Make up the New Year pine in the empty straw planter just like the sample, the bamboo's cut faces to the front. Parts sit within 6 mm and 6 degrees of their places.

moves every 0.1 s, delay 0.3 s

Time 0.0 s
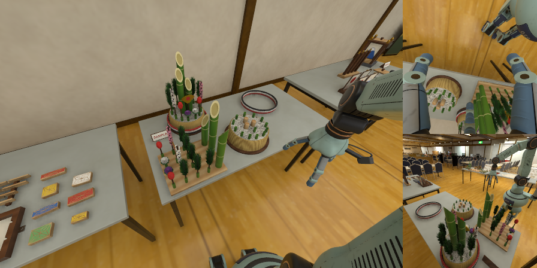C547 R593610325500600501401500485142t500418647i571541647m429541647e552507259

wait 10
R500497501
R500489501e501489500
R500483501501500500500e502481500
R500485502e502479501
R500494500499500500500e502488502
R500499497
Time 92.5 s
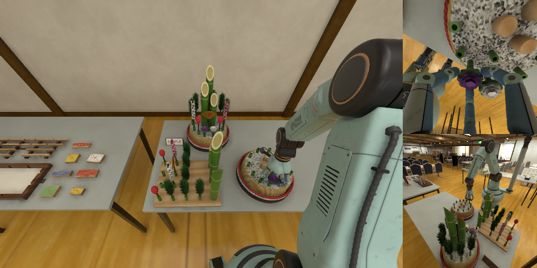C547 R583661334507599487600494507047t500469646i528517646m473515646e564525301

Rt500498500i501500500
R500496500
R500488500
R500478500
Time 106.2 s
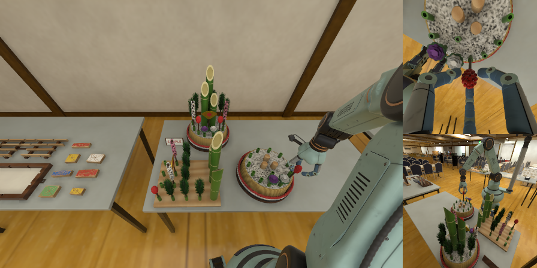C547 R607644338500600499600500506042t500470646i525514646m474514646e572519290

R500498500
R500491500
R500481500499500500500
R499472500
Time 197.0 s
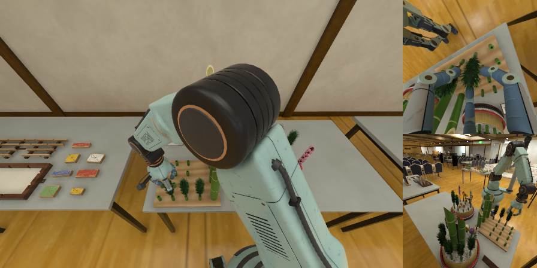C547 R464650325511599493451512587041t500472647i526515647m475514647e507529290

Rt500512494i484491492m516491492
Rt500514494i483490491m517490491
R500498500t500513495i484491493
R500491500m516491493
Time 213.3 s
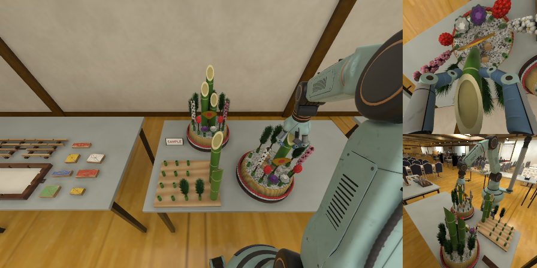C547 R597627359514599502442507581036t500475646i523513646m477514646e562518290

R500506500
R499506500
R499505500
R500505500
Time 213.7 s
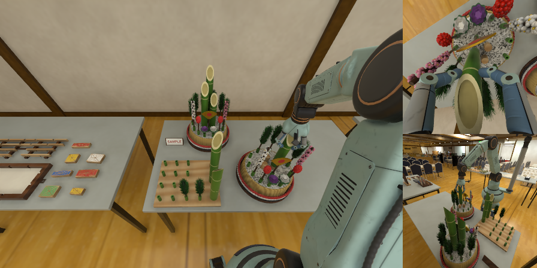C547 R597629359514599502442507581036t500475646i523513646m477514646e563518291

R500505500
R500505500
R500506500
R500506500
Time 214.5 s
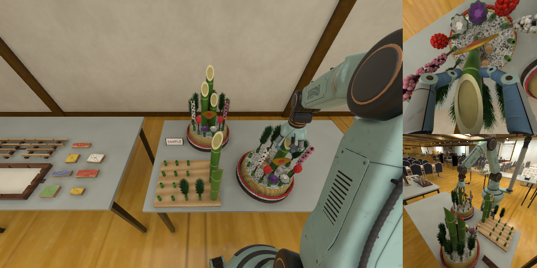C547 R597634359514599502442507581036t500475646i523513646m477514646e563520294

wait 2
Rt500509497i488493495m512493495
Rt500502499i497498499m503498499
Rt500498500i501501500m499501500
Rt500497500i503502500m497502500
Rt500493500i505503500m494503500
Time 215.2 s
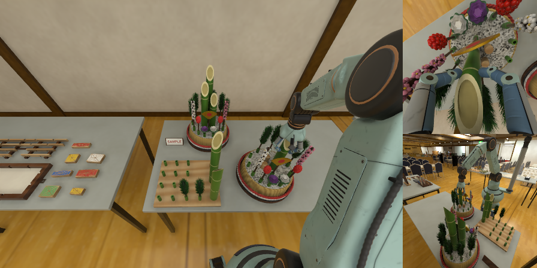C547 R597636359514599502442507581036t500475646i524513646m477514646e564520294

Rt500487500i510506500m489506500
Ri508505500m492504500
Rt500494500i505503500
hold
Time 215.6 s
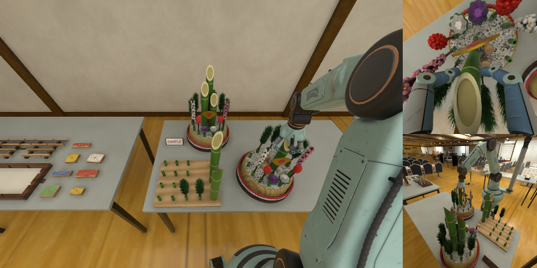C547 R597636359514599502442507581047t500469646i528516646m472516646e564520294

hold
R500497500
R500489500
R500480500
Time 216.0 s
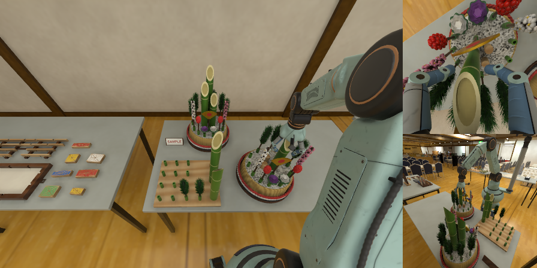C547 R597636359514599502442507581063t500460646i534520646m466520646e564520294

R500470500
R500461500
R500455500
R497455498500499500500
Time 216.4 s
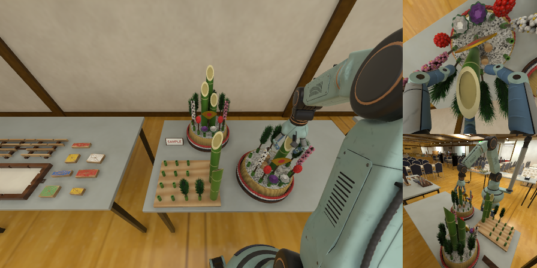C547 R597629359514599502442507581063t500460646i534520646m466520646e563519292

R490465494500495501500
R479474489499491501500
R466482482499485502500
R456487477499480503500
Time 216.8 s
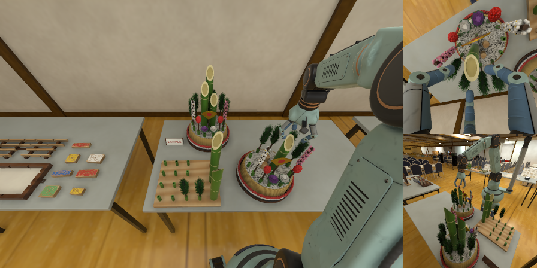C547 R595611359514599502440506580063t500460646i534520646m466520646e560514284

R452490475499477503500
R452493475498475503500
R451495476497473503500
R450497476497472503500
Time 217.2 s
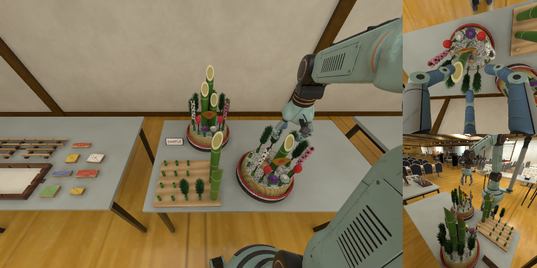C547 R579603350510599504422505562063t500460646i534520646m466520646e554509271

R450499477497472504500
R450501479497474503500
R448504480497475503500
R447506482497478502500
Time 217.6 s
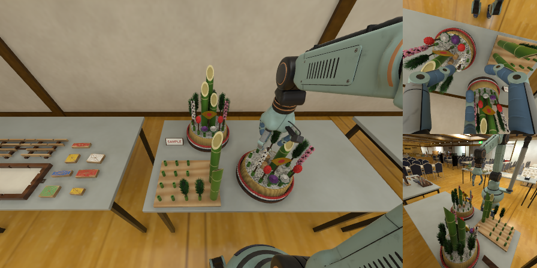C547 R557601340505600504404504526063t500460646i534520646m466520646e550506258

R447510485498484502500
R450514488498490502500
R456520491499495501500
R465524495
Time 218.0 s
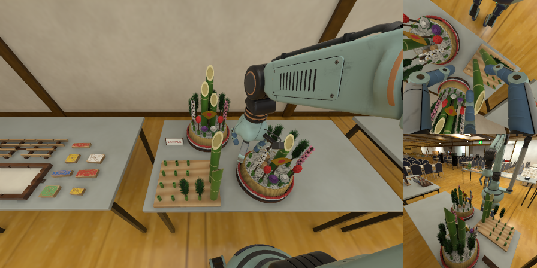C547 R534603331502600502400502491063t500460646i534520646m466520646e550506252

R479524498
R492520499
R499511500
R500503500500500501500
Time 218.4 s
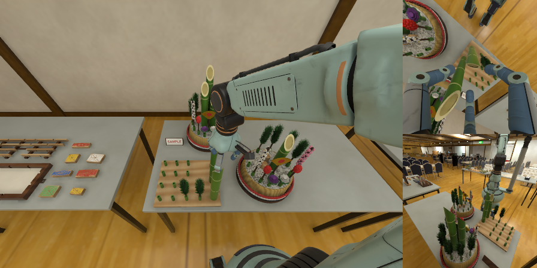C547 R517612328501600501401502484063t500460646i534520646m466520646e549506258

hold
hold
R500507501t500504500i496498500m504498500
R499514502
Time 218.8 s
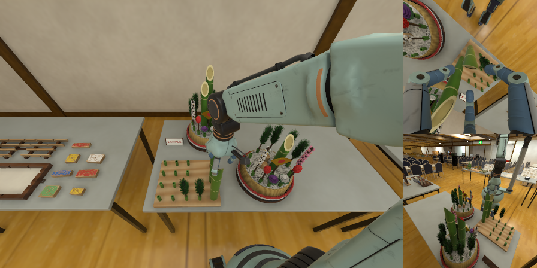C547 R516616328500600500401500484063t500460646i534520646m466520646e547507261

R499524502t500504500i496498500
R499533501t500504500i496498500m503498500
R499536501t500504500i496498500m503498500
R500536500t500504500i496498500m503498500
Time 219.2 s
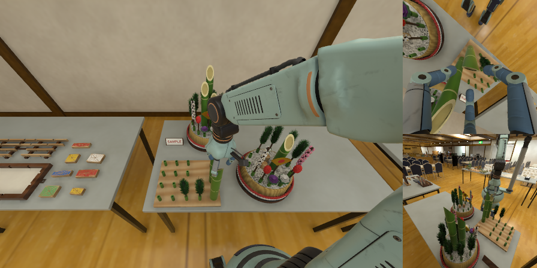C547 R516622328500600500401500484055t500464646i531518646m469518646e545508265

R500528500t500504500i496498500m503498500
R500517500t500504500i496498500m503498500
R500508500t500504500i496497500m503498500
Rt500504500i496497500m503498500
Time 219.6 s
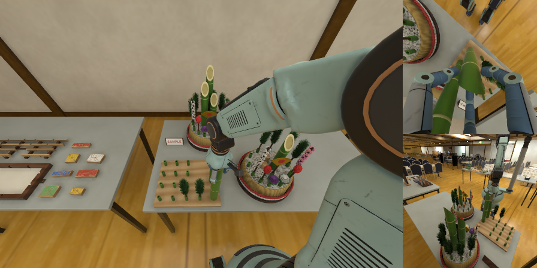C547 R516635328501600500401501484047t500469646i527516646m472516646e542510272

R500500500t500499500i501500500m503498500
Rm503498500
Rt500505498i493496497m505497498
Rt500512496i485491494m512494495
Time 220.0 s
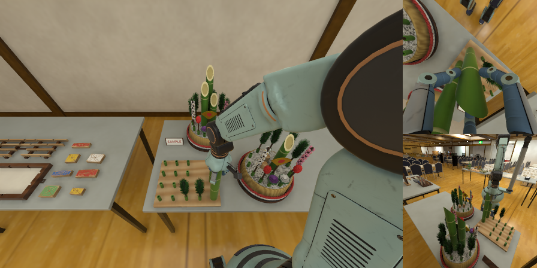C547 R516639329500600500401500484039t500473646i524514647m475514646e540511276

Rt500516494i479488490m517491491
Ri481488491m517491492
Rt500514495
hold
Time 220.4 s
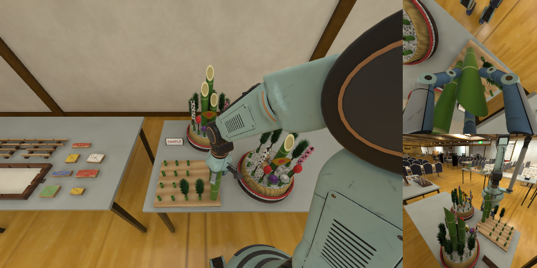C547 R516639328500600500401500484036t500473646i523514646m477513646e540511276

hold
R500491500
R500481500
R500473500
R500467500
R500457500500502500500
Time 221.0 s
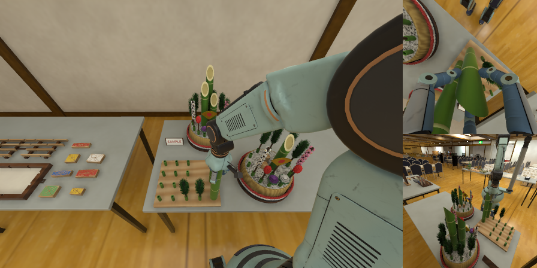C547 R516636328500600500401501484036t500474646i523514646m478512645e541511275

R500450500500506500500
R501448501500516500500
R503449503499526500500
R507455508499531500500
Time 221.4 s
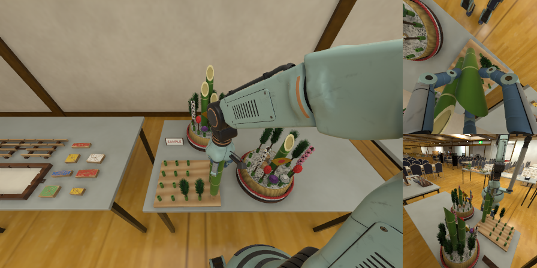C547 R516620328500600501401500487036t500474646i523514646m478512645e545508265

R510461512500533500500
R513467515500533500500
R516472517500533500500
R518477518500532499500
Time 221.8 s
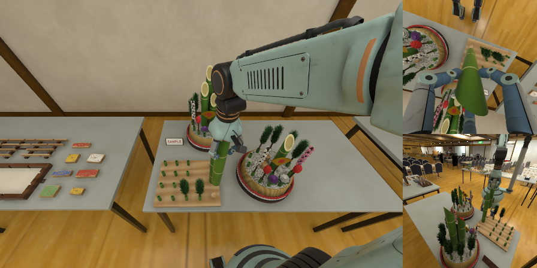C547 R519597331500600500405500532036t500474646i523514646m478512645e550506255

R519480518500532499500
R520483519500532500500
R520486519500531500500
R522488519500533499500
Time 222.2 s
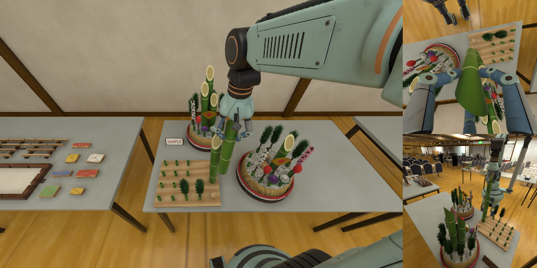C547 R525586338500600500428500569036t500474646i523514646m478512645e549506256

R522490518500533499500
R522492517501532500500
R523493517501532500500
R524495517500532499500
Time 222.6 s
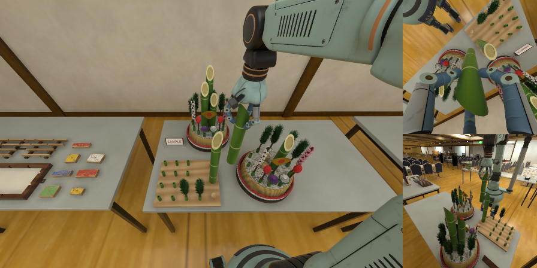C547 R535581346500600500470500595036t500474646i523514646m478512645e549507261

R525496517500533499500
R526498515500533499500
R528500513501533499500
R529502511501532499500
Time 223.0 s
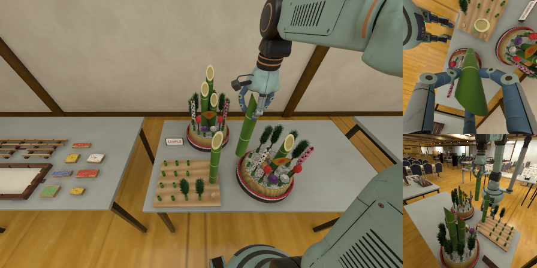C547 R545578354500600500519500598036t500474646i523514646m478512645e549508267

R529503510500532500500
R530506508500533500500
R530509505500532499500
R530513503500531499500
